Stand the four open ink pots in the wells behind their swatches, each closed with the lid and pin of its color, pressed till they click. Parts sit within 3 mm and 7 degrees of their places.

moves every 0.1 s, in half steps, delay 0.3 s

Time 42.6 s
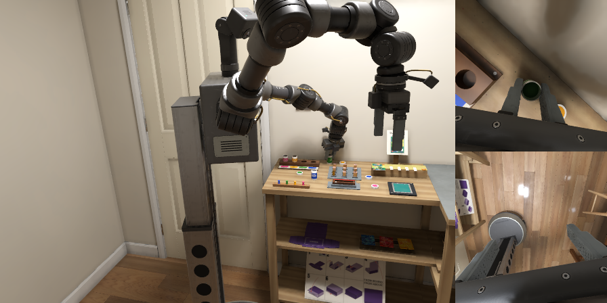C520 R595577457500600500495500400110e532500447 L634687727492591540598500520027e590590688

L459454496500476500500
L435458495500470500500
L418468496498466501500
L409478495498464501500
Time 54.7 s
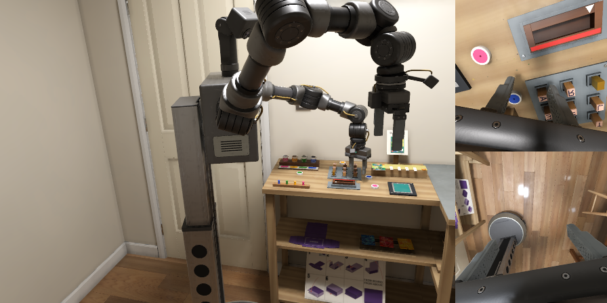C520 R595577457500600500495500400110e532500447 L652683656506600506430500572053e597589673

L526510463502488499500e500512378
L522502480e495512426
L508500494e496508471
L503500501e499504492
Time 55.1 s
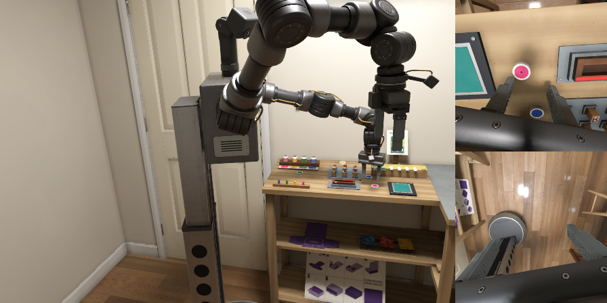C520 R595577457500600500495500400110e532500447 L661686641505600508418499557053e602592643

Le499502498
hold
hold
L500510500
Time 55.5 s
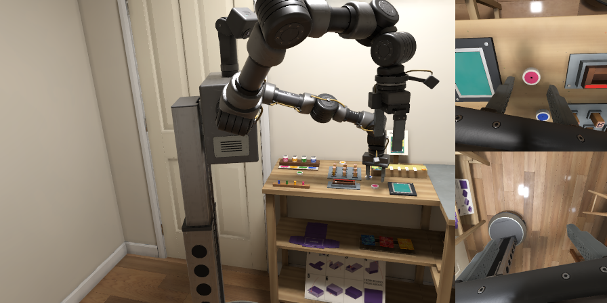C520 R594577456500600500495500400110e532500447 L664686638505599509417500555053e602594634

L501520502
L500528500499500498500
L500532500
L501530502
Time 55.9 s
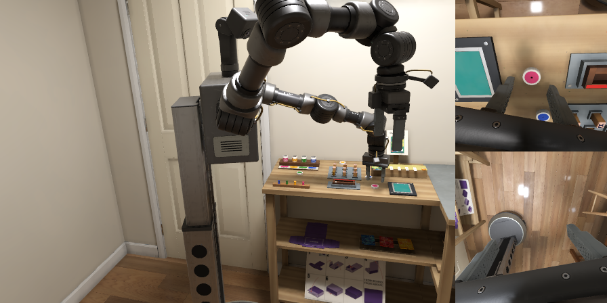C520 R595577456500600500495500400110e532500447 L664686638505599509417500555053e601594633

L501520502
L500510500
hold
hold
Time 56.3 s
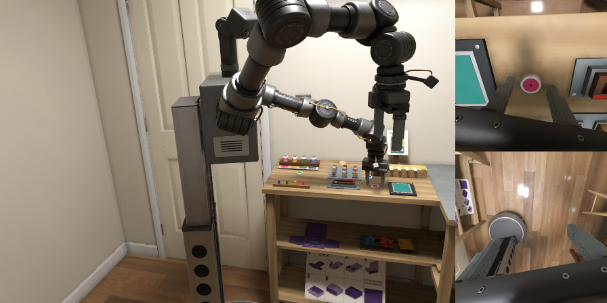C520 R595577457500600500495500400110e532500447 L664693638506599508417500555053e600599632

L500500500500500500465
hold
hold
hold
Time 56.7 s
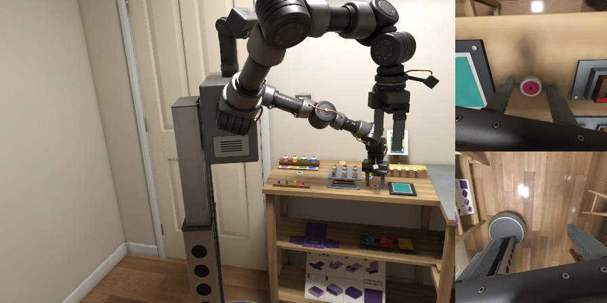C520 R594577456500600500495500400110e532500447 L664694638506599508417500555053e599600631

hold
hold
L501498502
L499486503500498500500e509480511
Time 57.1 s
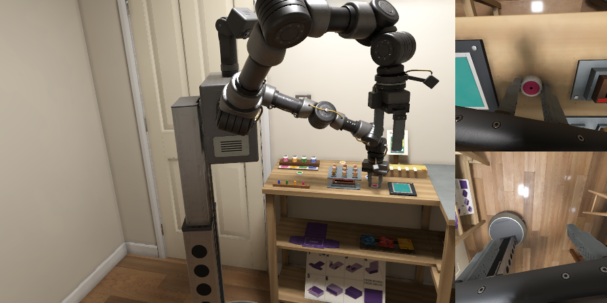C520 R595577456500600500495500400110e532500447 L664694638506599508417500555032e599600631

L494474507500492500500e519460529
L480462519501482502500e523434575
L467454534501474502500
L453458548500470500500
L440468563498464501500
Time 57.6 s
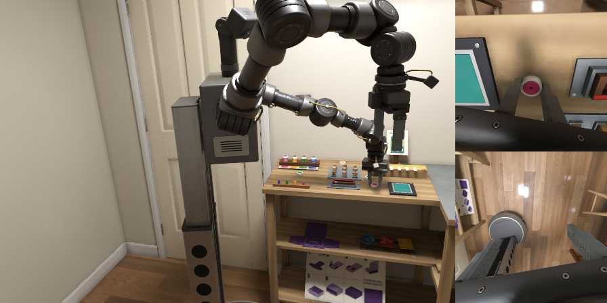C520 R595577456500600500495500400110e532500447 L663692638506599509415500553032e601597634

L431480568498462501500
L430486571500462500500
L431490568500462500500
L433490568498462501500
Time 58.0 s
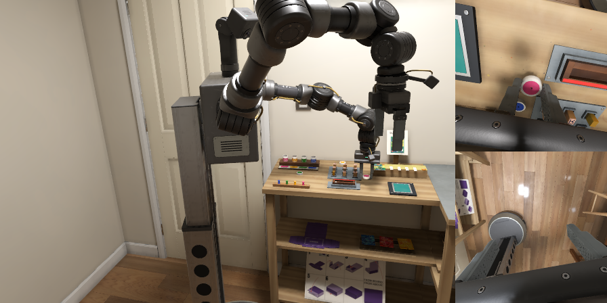C520 R595577457500600500495500400110e532500447 L654684648504599510406500534032e602584660

L432492570499462503500
L432492570499462503500
L432490570500462500500
L430490571500462500500e447488575
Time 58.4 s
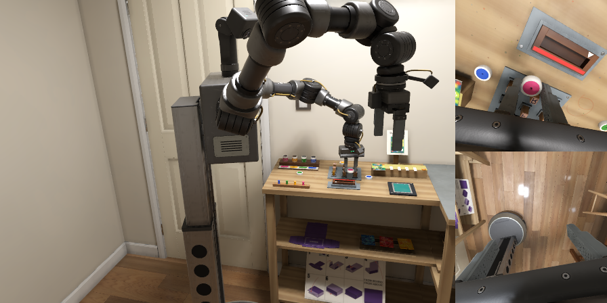C520 R595577456500600500495500400110e532500447 L640681662502599510400501506032e594581683

L430490571501462502500e443486570
L431490568499460503500e442488564
L435490567500462500500
L434492570500462500500
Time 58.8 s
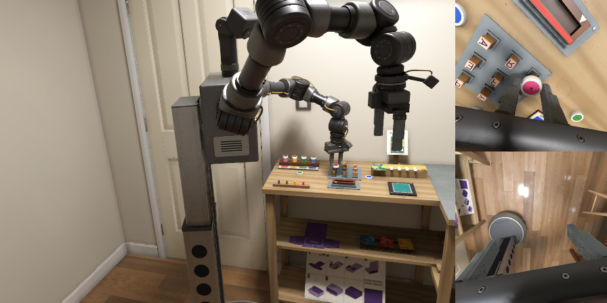C520 R595577457500600500495500400110e532500447 L626679677499599510402501479032e584580700

L432492570500462500500
L430490571498462501500
L432488570500462500500
L432490570500462500500
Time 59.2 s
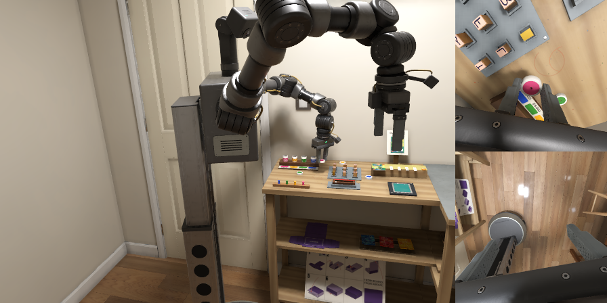C520 R595577457500600500495500400110e532500446 L612677692496599509412501452032e571578713

L433490568500462500500
L433490568501462502500
L432490570501462502500
L433490568500464500500
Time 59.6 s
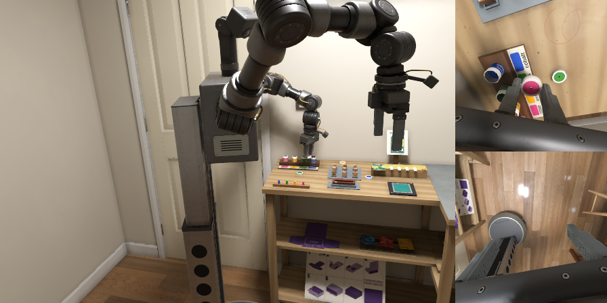C520 R594577457500600500495500400110e532500447 L597675707493600507429501430032e555575724

L435492567500464500500
L438494563500466500500
L453500548500476500500
L469502530500488500500
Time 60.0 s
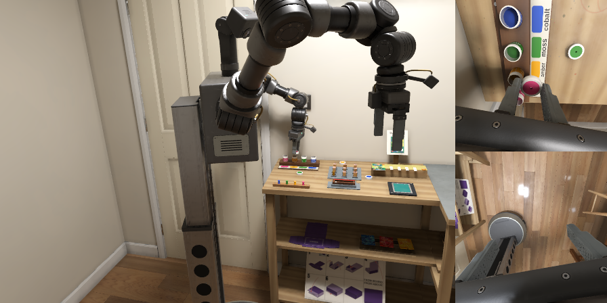C520 R595577457500600500495500400110e532500447 L583672721491599505451500413032e539572730

L487504514
hold
hold
hold
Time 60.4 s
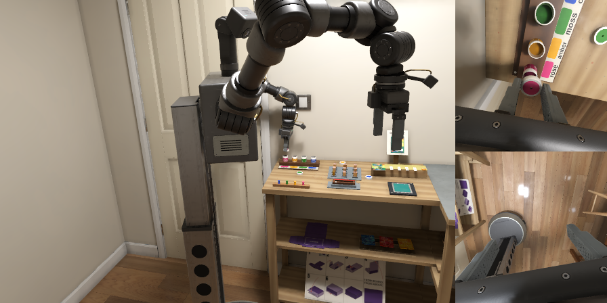C520 R594576457500600500495500400110e532500447 L573672732490599503467500406032e529570733

L499516498
L499532498
L500536500500498500500
L500530500
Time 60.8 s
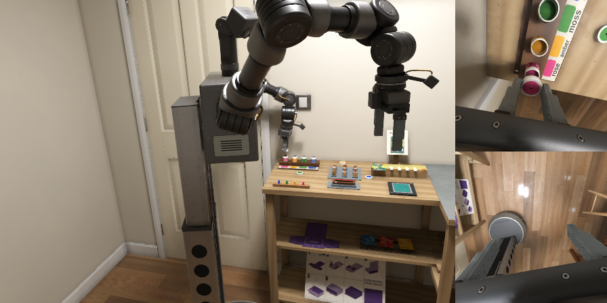C520 R595577457500600500495500400110e532500447 L573672732490599504467500405032e529570733

L502524499
L500518500
L500516500
L499520498
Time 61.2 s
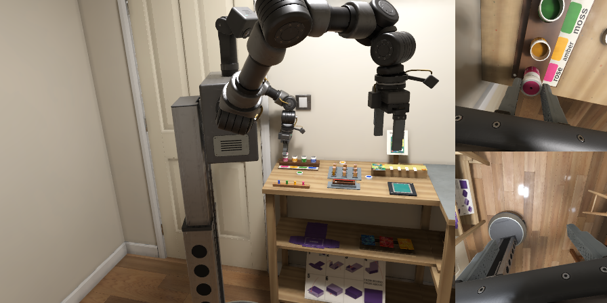C520 R595577457500600500495500400110e532500447 L573679732490599503468500405032e531572732

L500522500
L500526500
L500528500
hold
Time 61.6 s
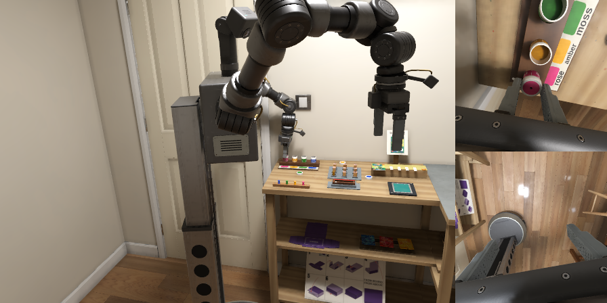C520 R594577456500600500495500400110e532500447 L573682732490599504468500405032e533574732

hold
hold
L500508500
L500502500498502501510
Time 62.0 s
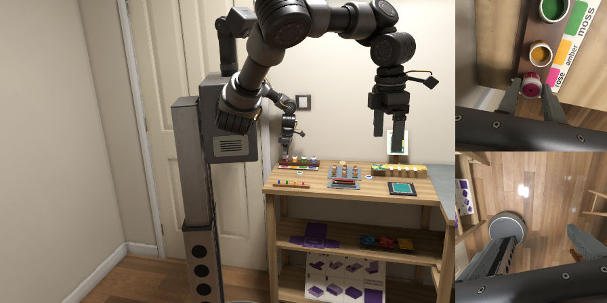C520 R594577456500600500495500400110e532500446 L573683732490599504468500405033e534574732

L500500500
hold
hold
L497494499
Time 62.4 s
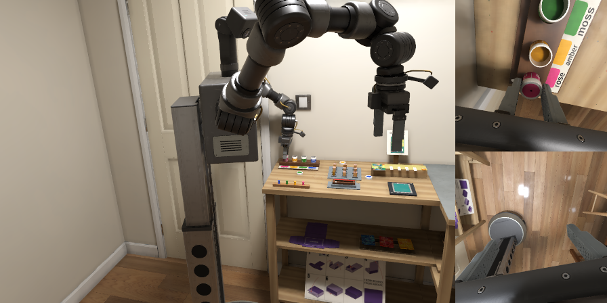C520 R594577456500600500495500400110e532500446 L573684732490599503468500405037e534574732

L499482498
L506470498500498500500
L527470486498488496500
L550476470499478492511
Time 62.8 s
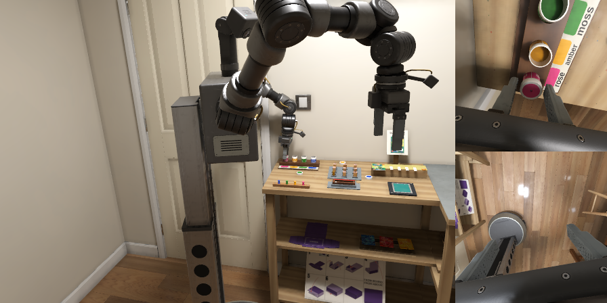C520 R594577456500600500495500400110e532500447 L573683732490599503468500405042e533574732

L571486459497470488500
L586492452498466486500
L592498456499464487500
L596498461499464487500e559508479
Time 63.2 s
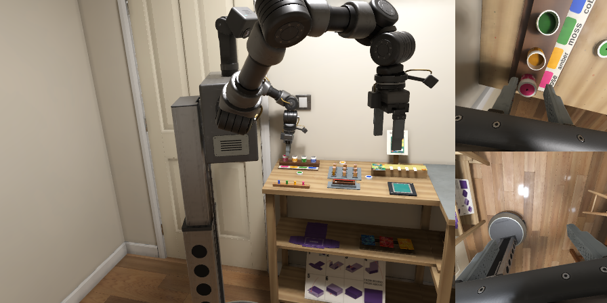C520 R594576457500600500495500400110e532500447 L578678729493600502475500403046e534573732

L597500467500464485500
L598498475502464484500
L598498484503464486500
L599498493503464486500
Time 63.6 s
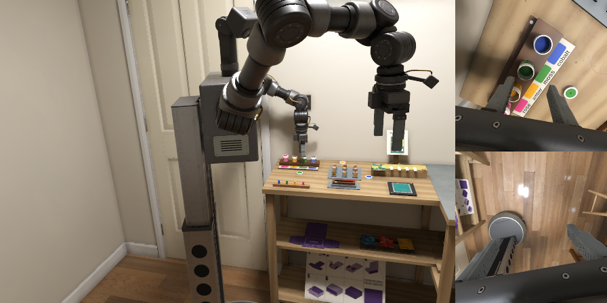C520 R594577457500600500495500400110e532500447 L597677720502600500501500400053e544575728

L602500500503464486500
L602500504505464487500
L602502511507464486500e570514450
L600506514508464488500
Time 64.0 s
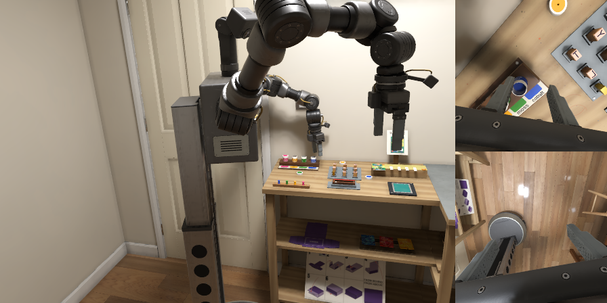C520 R594577457500600500495500400110e532500447 L618676716512599503528500404053e556578723

L592520517508466488500
L578536515508468488500
L549540512508478492500
L523536508505488496500
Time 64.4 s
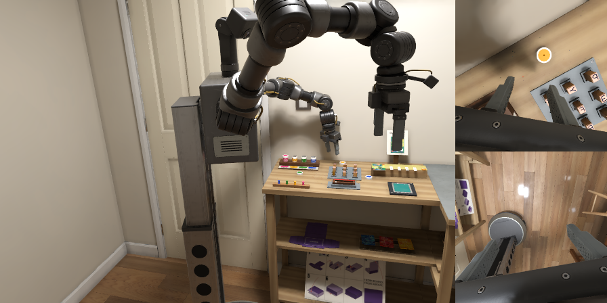C520 R595577457500600500495500400110e532500447 L639677718519598511552500415053e571582712

L506522504
hold
hold
hold
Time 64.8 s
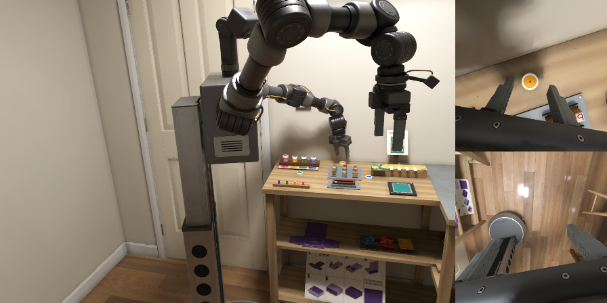C520 R595577456500600500495500400110e532500447 L651685720521596519566500425053e581590699

L500510500
L500520500
L498528501
L500532500
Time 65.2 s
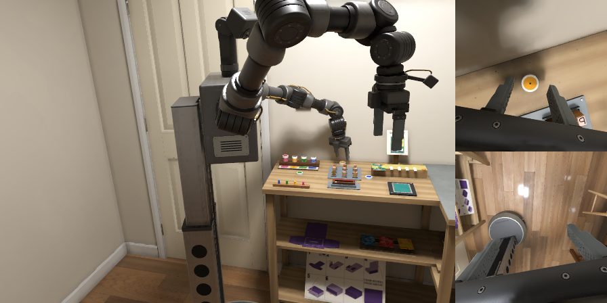C520 R594577457500600500495500400110e532500447 L651685720522596519566500425053e582591699

L498528501
L500520500
L500510500
L499504498
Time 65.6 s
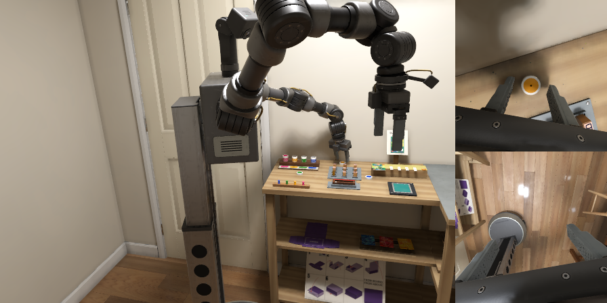C520 R595577457500600500495500400110e532500447 L651691720522596519566500425053e583595695

hold
L500500500500500500465
L500500500
hold
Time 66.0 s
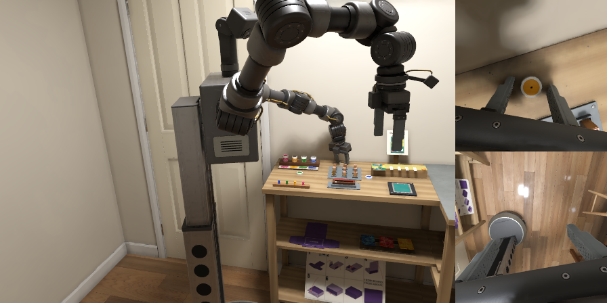C520 R595577457500600500495500400110e532500447 L651694720522596519566500425053e583597693

hold
hold
hold
L500496500
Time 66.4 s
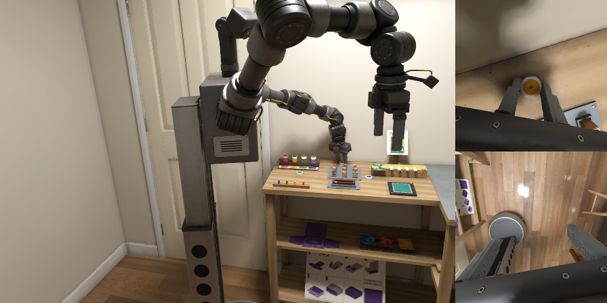C520 R595577457500600500495500400110e532500447 L651694720522596519566500425032e583597693

L498484501500502500500
L494468501500504500500
L474452500500510500500
L451442497500516500500e436442588
L423446498500520500500e415442597
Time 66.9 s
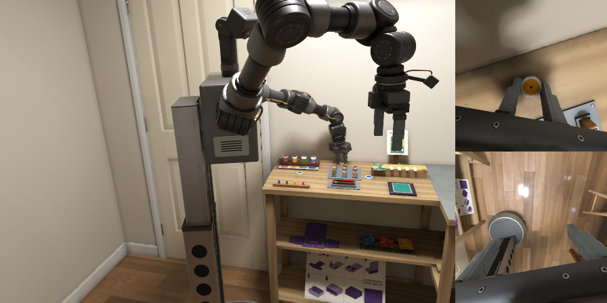C520 R595577457500600500495500400110e532500447 L651692720522596519566500424032e583596695

L402460499498524501500e404454591
L392472501498524501500e399462580
L390478503498524501500
L389482506498524501500
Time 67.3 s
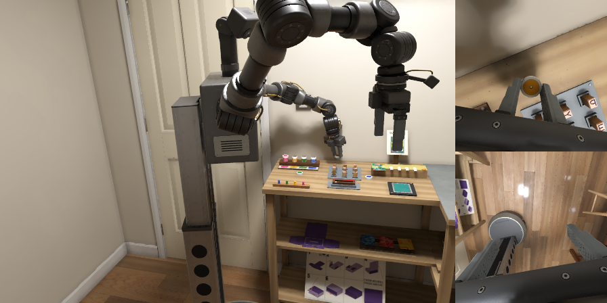C520 R595577457500600500495500400110e532500447 L641682720524595517557500418032e571585711

L390482512500524500500
L390480517500524500500
L391482520498524501500
L395484525498522501500
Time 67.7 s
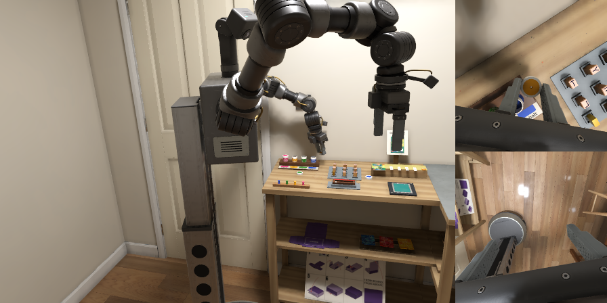C520 R595577457500600500495500400110e532501447 L619676720527596513542500409032e549578726

L404486526500520500500
L430494519500514500500
L453500513501508502500
L481502506
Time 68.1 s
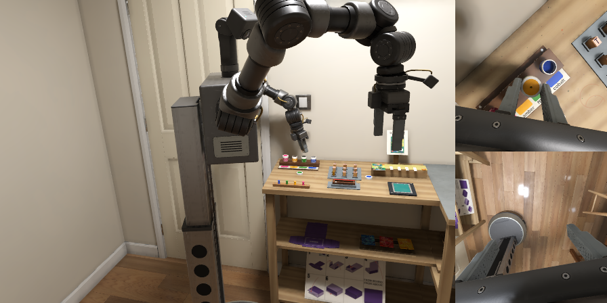C520 R594577457500600500495500400110e532501447 L596672725529595508526500404032e527571734

hold
hold
hold
L500516500
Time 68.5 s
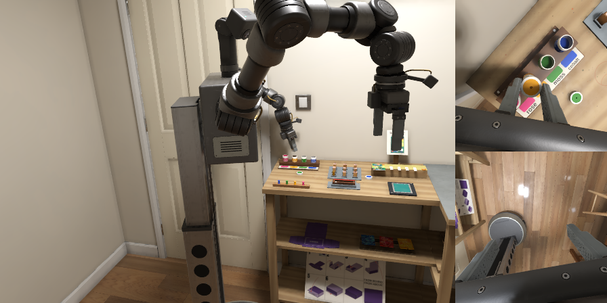C520 R594577457500600500495500400110e532501447 L585672728529596506519500402032e517568735

L500532500
L500536500
L500530500
L500524500
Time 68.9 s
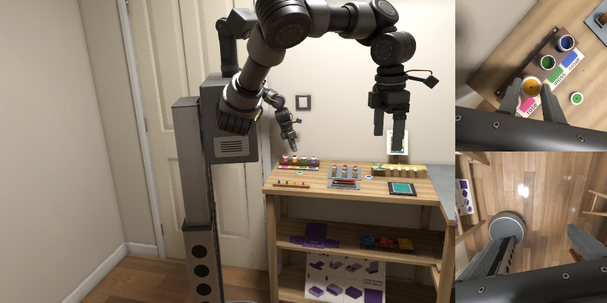C520 R594577457500600500495500400110e532501447 L585673728529596506520501402032e518568735

L499518498
L499514498
L500514500
L500514500
